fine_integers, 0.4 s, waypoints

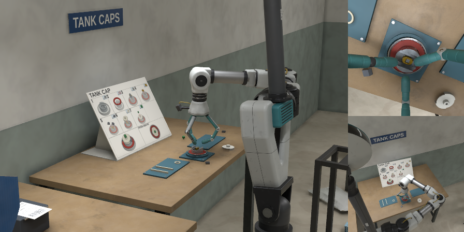R 452 -347 36, 3 -1 -100, -8 -100 1, 30, tips 0 -21 167, 19 11 168, -19 10 168. Base. Camera -501 1575 731, 47 -85 -25, -87 -48 0
45180,-34701,3601,31323,-1197,442,3026,0,-2135,16703,1885,1052,16761,-1900,1038,16756,0,0,0

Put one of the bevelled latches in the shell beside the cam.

38276,-29328,4687,29647,5825,3152,3070,0,-2189,16780,1916,1021,16750,-1910,1056,16748,22,1,0
